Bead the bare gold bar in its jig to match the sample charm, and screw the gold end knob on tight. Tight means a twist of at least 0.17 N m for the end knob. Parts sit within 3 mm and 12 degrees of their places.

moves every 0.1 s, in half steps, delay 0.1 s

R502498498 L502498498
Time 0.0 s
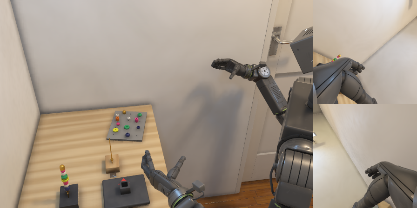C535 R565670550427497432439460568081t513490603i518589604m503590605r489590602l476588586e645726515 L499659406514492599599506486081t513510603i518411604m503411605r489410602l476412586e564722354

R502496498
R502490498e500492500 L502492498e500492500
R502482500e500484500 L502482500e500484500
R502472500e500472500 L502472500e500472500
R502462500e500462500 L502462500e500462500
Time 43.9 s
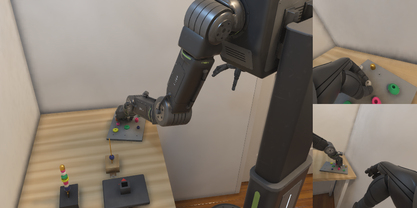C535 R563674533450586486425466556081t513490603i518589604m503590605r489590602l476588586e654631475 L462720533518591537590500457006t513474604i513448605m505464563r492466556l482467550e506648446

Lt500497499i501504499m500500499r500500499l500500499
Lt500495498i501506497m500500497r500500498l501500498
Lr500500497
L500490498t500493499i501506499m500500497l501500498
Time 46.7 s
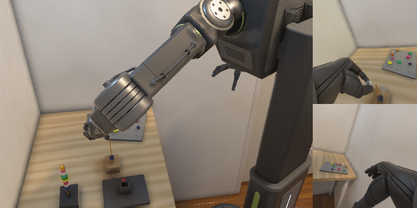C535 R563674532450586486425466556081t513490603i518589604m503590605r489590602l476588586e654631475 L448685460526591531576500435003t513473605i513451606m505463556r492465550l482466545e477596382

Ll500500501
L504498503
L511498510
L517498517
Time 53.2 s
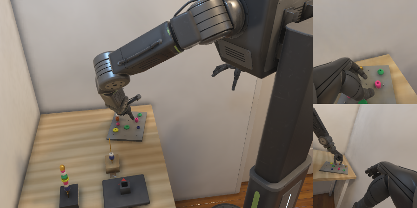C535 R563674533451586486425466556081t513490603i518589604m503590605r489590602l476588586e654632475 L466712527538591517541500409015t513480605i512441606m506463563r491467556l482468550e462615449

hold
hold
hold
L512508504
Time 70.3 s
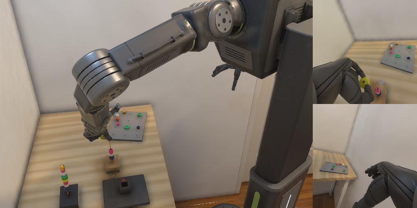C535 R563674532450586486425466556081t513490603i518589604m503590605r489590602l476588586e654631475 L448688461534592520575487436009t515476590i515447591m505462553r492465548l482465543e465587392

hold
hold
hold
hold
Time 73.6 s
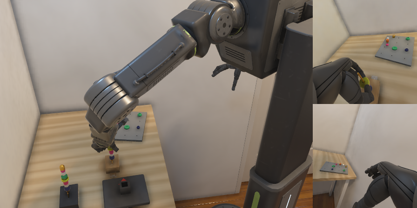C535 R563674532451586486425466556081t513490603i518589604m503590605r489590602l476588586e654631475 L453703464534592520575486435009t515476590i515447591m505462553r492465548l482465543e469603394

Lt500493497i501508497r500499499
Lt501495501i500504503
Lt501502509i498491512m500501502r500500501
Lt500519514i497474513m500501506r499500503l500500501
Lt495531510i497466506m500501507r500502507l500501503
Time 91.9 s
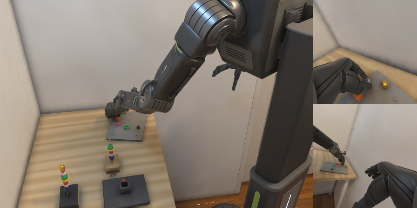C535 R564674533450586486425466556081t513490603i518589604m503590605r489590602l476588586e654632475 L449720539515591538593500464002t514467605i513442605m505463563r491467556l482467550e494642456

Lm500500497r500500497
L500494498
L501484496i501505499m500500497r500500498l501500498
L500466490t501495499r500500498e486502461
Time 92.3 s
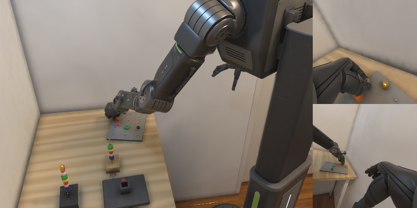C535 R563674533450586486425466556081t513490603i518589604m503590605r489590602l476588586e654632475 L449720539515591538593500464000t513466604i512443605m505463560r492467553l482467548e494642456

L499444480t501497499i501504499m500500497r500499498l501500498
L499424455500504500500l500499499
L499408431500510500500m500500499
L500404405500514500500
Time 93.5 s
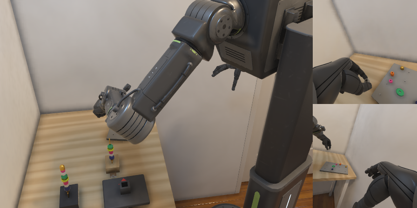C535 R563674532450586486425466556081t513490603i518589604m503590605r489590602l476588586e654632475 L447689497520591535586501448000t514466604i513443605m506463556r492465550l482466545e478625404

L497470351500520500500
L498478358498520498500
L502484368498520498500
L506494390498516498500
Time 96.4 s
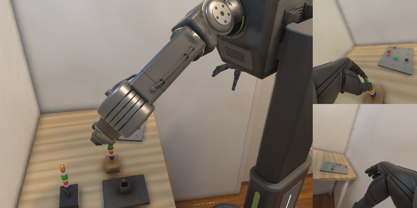C535 R563674532451586486425466556081t513490603i518589604m503590605r489590602l476588586e654632475 L453693462526591531576500435001t514467604i512443605m506463557r492465551l482466546e478602384

hold
hold
L500502500t500498500i501503500
Lt500499500i500501500
Lt500501500i500499500
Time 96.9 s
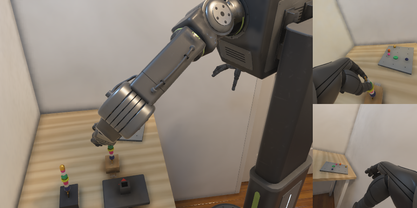C535 R563674532450586486425466556081t513490603i518589604m503590605r489590602l476588586e654632475 L453694462526591531576500435001t513467604i512443605m506463557r492465551l482466546e478603384

Li500498500
L500496500t500502500i500498500
L498494498t500503500i500497500
L489490490t500507500m500500502r500500501l500500501
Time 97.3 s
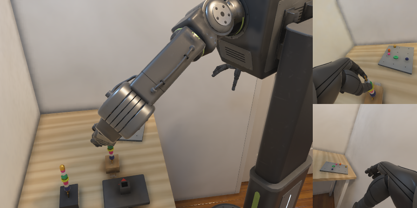C535 R563674532451586486425466556081t513490603i518589604m503590605r489590602l476588586e654632475 L453694462526591531576500435003t513468605i513441605m506463557r492465551l482466546e478603384

L481484481t500510500i500499500m500500504r500501503
L466470476i500501500m500500504r500502503l500500501
L454452484t499505500i500502500m500500503r500501503l500500501
L456436521i500503500l500500501
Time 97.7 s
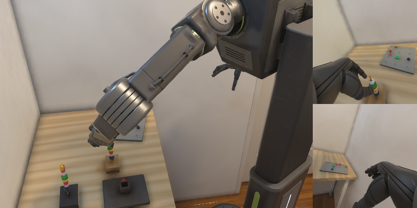C535 R563674532450586486425466556081t513490603i518589604m503590605r489590602l476588586e654632475 L450692460526591531576500435013t513477605i512439605m506463560r492466553l482466547e477599384

L465428561l501501503
L483450588m500500501l501501502
L498478597
L507506601
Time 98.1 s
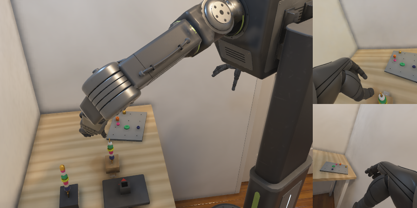C535 R563674532451586486425466556081t513490603i518589604m503590605r489590602l476588586e654632475 L444683465526591531576500435014t513479605i513442605m506464562r492466555l482467550e470592387

L514532610
L518552623
L518568633
L518576637
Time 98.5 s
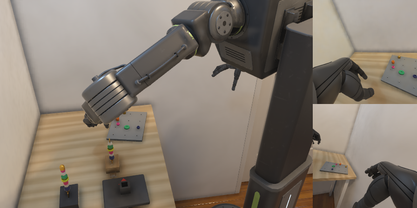C535 R563674532451586486425466556081t513490603i518589604m503590605r489590602l476588586e654632475 L445685478526591531576500435014t512479605i513442605m506464562r492466555l482467550e469603394

L516582636
L514584634
L511584626
L509578613
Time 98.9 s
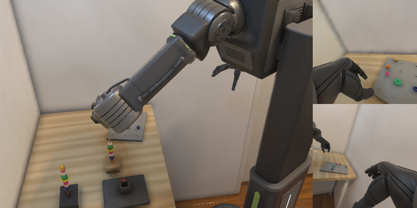C535 R563674532451586486425466556081t513490603i518589604m503590605r489590602l476588586e654632475 L447699501527591531576500435014t512479605i513442605m506464562r492466555l482467550e471621410

L505568594
L502554573
L500536547
hold
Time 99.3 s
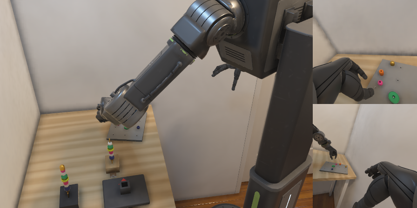C535 R563674533451586486425466556081t513490603i518589604m503590605r489590602l476588586e654632475 L448710517527591531575500434014t512479605i513442605m506464562r492466555l482467550e474630428

L501508508
hold
hold
L500500498500500500500
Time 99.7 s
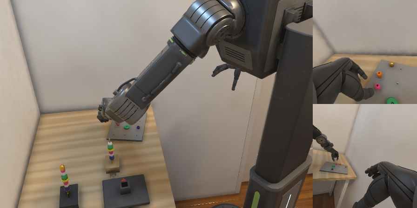C535 R563674533451586486425466556081t513490603i518589604m503590605r489590602l476588586e654632475 L447712520526591531576500435014t512479605i513442605m506464562r492466555l482467550e475632432

hold
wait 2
L509506508
L518516515
L525530522
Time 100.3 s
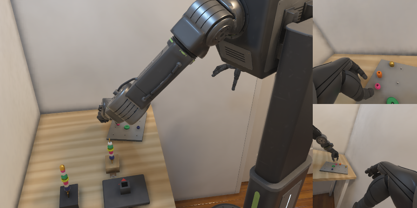C535 R563674533451586486425466556081t513490603i518589604m503590605r489590602l476588586e654632475 L448713520527591531576500435014t512479605i513442605m506464562r492466555l482467550e475632432

L525536522
L518534515
L511526508
L506516503
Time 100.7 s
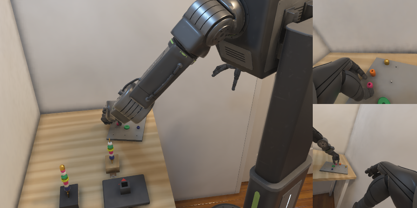C535 R563674533451586486425466556081t513490603i518589604m503590605r489590602l476588586e654632475 L451718523527591531576500434014t512479605i513442605m506464562r492466555l482467550e478635437

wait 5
L502502500
hold
hold
hold
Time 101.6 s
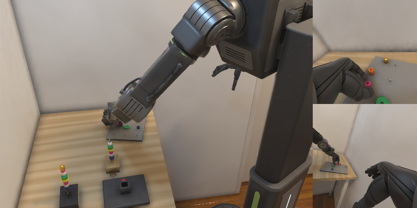C535 R563674533450586486425466556081t513490603i518589604m503590605r489590602l476588586e654632475 L451720523527591531576500435013t513479605i513442605m506464562r492466555l482467550e479635439

Lt500495500i500504500
hold
Lt500495500i500504500
Lt500494499i501504500
Lt499494499i500504500
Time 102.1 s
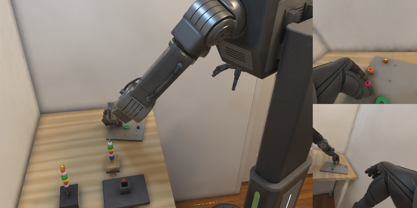C535 R563674532450586486425466556081t513490603i518589604m503590605r489590602l476588586e654632475 L451720523527591531576500435009t513476605i513446605m506464562r492466555l482467550e479635439

L500502500i500504500
Lt499496500i500504500
Lt500497499i501503499
Lt500494498i501505498m500500498r500500498l500500498
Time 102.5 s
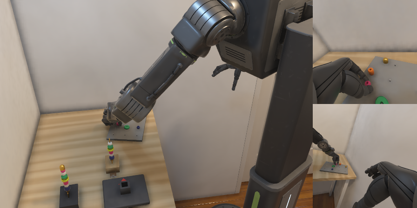C535 R563674533450586486425466556081t513490603i518589604m503590605r489590602l476588586e654632475 L451720524527591531576500435004t513473605i513449606m506464562r492466555l482467550e479635439

Lm500500497
L500496498t499493498i500506498r500500497l500500498
L500488498m500500497l500500498
L501468492r500500498
L500446486m500500497r500499498l500499498
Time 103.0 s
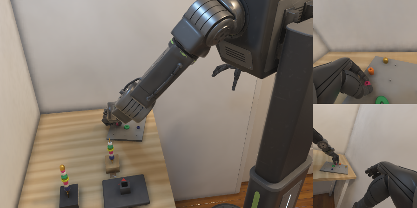C535 R563674533450586486425466556081t513490603i518589604m503590605r489590602l476588586e654632475 L451719523527591531576500435003t513472604i513450605m506463559r492466552l482467547e479635439

L499422467
L497404443
L495396420
L496398400t502494499r500499499
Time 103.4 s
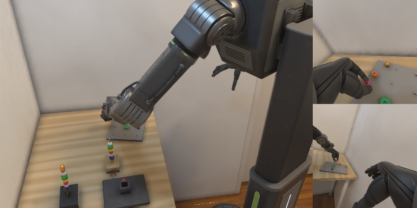C535 R563674533450586486425466556081t513490603i518589604m503590605r489590602l476588586e654632475 L451710520526592531576500435003t512472604i513450605m506463556r492465550l482466545e477634429

L495406388
L494416377
L493426371
L492438365
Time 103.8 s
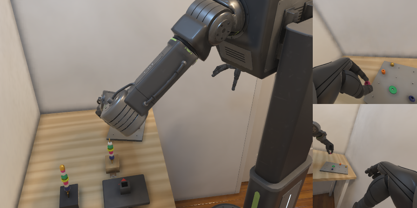C535 R563674532450586486425466556081t513490603i518589604m503590605r489590602l476588586e654632475 L449695504526592531576501435003t513472605i513450605m506463556r492464550l482466545e473623410

L493448361
L492458357
L495468363
L499478372
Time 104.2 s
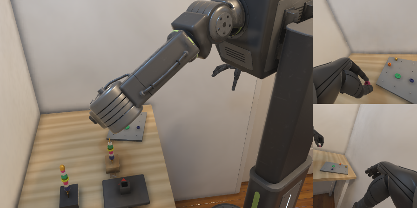C535 R563674532450586486425466556081t513490603i518589604m503590605r489590602l476588586e654632475 L448687483525592531576501435003t513472605i513450605m506463556r492464550l482466545e471607394

L504488391
L509498412
L508502439
L506504463
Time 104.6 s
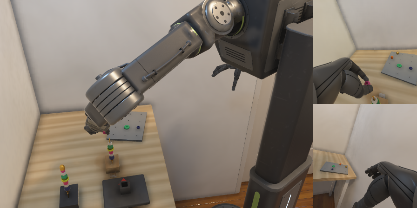C535 R563674532450586486425466556081t513490603i518589604m503590605r489590602l476588586e654632475 L448684465526591531576501435003t513472605i513450605m506463556r492464550l482466545e473594385

hold
hold
hold
hold
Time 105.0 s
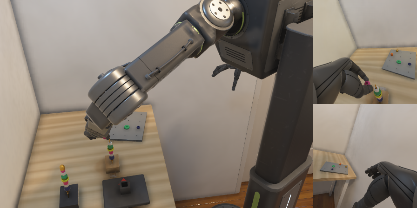C535 R563674532450586486425466556081t513490603i518589604m503590605r489590602l476588586e654632475 L448685461526591531576500435003t513472605i513450605m506463556r492464550l482466545e474593383

L512498510
L521500518
L523502520
L519504517
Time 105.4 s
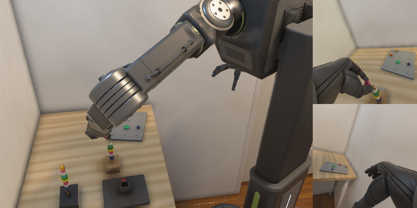C535 R563674532451586486425466556081t513490603i518589604m503590605r489590602l476588586e654632475 L450685462526591531576500435003t513472605i513450605m506463556r492464550l482466545e475594383

L512506512
L507508505
L504512503
L502512500
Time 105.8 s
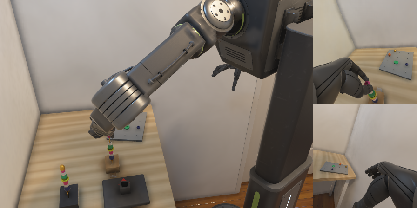C535 R563674532450586486425466556081t513490603i518589604m503590605r489590602l476588586e654632475 L452686463526591531576500435003t513472605i513450605m506463556r492464550l482466545e476596383

L502516502
L502516502
L502520502
L502518500
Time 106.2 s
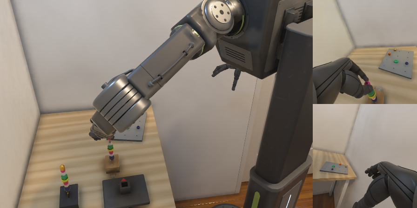C535 R563674532451586486425466556081t513490603i518589604m503590605r489590602l476588586e654632475 L452689464527591531576500435003t513472605i513450605m506463556r492464550l482466545e476598383

L502514500
hold
hold
hold
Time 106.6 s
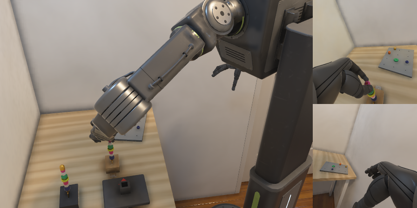C535 R563674532451586486425466556081t513490603i518589604m503590605r489590602l476588586e654632475 L452691464527591531576500434003t513472605i513450605m506463556r492464550l482466545e477600384

hold
L502500500t500497499i500502500
L502502500t499500500i500501500
Lt500501500i500499500
L502500500t500502500i500499499
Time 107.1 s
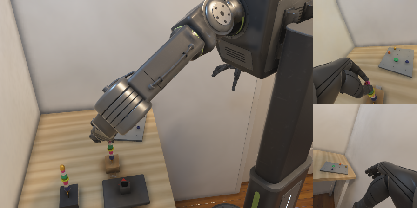C535 R563674532450586486425466556081t513490603i518589604m503590605r489590602l476588586e654632475 L452691463526591531576500435004t513472605i513449605m506463556r492464550l482466545e477600384

L500496500t501502500i500498500
L497494495t501503500i500497500
L488486486t500508500i500492500m500500502r500500502l500500501
L480478476t499507500m500501503l500501503
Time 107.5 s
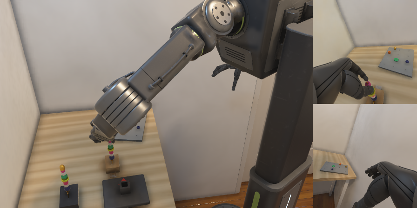C535 R563674532450586486425466556081t513490603i518589604m503590605r489590602l476588586e654632475 L452691463526591531576500435007t514475605i513447605m506463556r492464550l482466545e476600384

L473468467m500501503
L471466465m499500504r500500502l500501503
L478472474
hold
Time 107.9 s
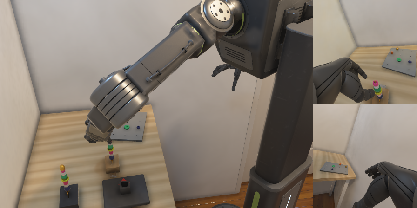C535 R563674532450586486425466556081t513490603i518589604m503590605r489590602l476588586e654632475 L449688460526591531576500435017t513482605i513440605m506464559r492464552l482467548e475594383

Lr500500501l501500501
hold
Lr500501501
hold
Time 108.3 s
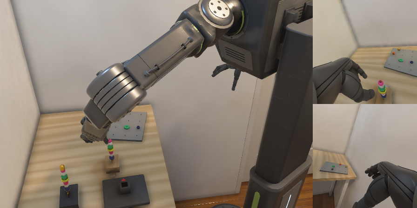C535 R563674532450586486425466556081t513490603i518589604m503590605r489590602l476588586e654632475 L446685457527591531576500435018t513482605i513440605m505464562r492465554l482467550e474591383

Li500500501r500501501
Lt500503500i500495501m500500504
Lt500511501i501486502m499496519r500501501
Lt500521500i503481500m499477536
Lt500524498i505480498m501456537
Lt500518498i504486498m501456522
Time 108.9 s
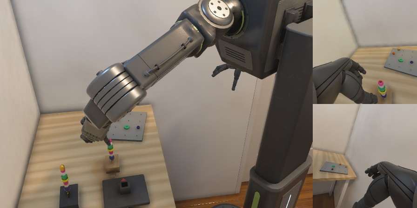C535 R563674532451586486425466556081t513490603i518589604m503590605r489590602l476588586e654632475 L446685457527591531576500435047t513497605i515422607m504452592r492466555l482467550e474591383

Li504492498m501468506
hold
hold
Lm500498500
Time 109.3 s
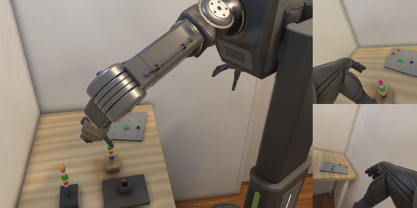C535 R563674532451586486425466556081t513490603i518589604m503590605r489590602l476588586e654632475 L446685457526591531576500435081t513511603i520414605m505411605r492466555l482467550e474591383

L501494504t500492501i500502500m500504500
L502480514t500486501i500507500m500510500
L503462529t500485501i500508500m500512500
L504440549t500487500i500506499m500512500
L507432568498502502500t500487500i500507499m500512500
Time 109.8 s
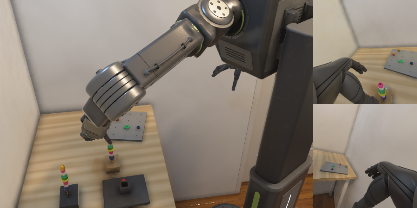C535 R563674532451586486425466556081t513490603i518589604m503590605r489590602l476588586e654632475 L446683458526591531576500435064t513498604i520422606m505420605r492466555l482467550e473590383

L511446581495504503500t500486500i500509499m500512500
L512466587495506507500t500489500i500510500m500512500
L508482586492506509500t500497500i500512500e476528536
L505500592492506511500t500497500i500505500m500505500e494576534
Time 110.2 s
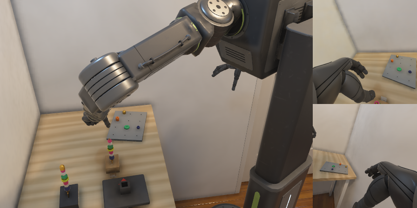C535 R563674532450586486425466556081t513490603i518589604m503590605r489590602l476588586e654632475 L447675469526592529575500433036t513482605i520433605m505435605r492466555l482467550e469587387

L509520605490510512500i500506500m500503500e511622540
L514542622490512512500t500497499i500502499m500502499
L517556639487516514500t500499500i500502500m500501500
L518566647487516516500i500501500m500501500
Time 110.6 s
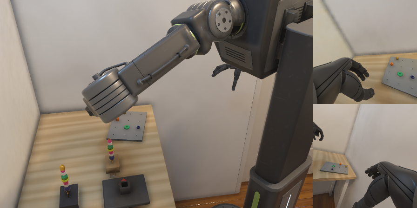C535 R563674532451586486425466556081t513490603i518589604m503590605r489590602l476588586e654632475 L447677483521595523573501431026t513479604i520441605m505441605r492466555l482467550e470601392

L518570649487516516500
L518574647487514516500
L517576643487514518500
L515578640487512518500
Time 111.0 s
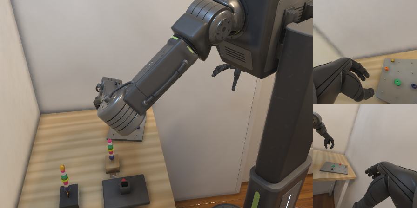C535 R563674533451586486425466556081t513490603i518589604m503590605r489590602l476588586e654632475 L449688504516598515566500425025t513479605i520442605m505442605r492466555l482467550e473623410

L515580638487512518500
L516580634487512518500
L514578624487512518500
L512570610489510516500
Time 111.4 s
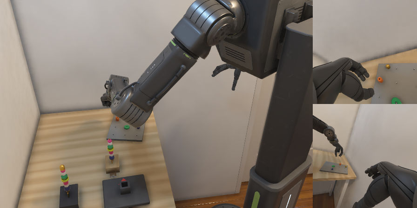C535 R563674533451586486425466556081t513490603i518589604m503590605r489590602l476588586e654632475 L451701525508599506561500421025t513479605i520442605m505442605r492466555l482467550e478634434

L509560589492508513500
L507544564494506511500
L506528536
L504514515
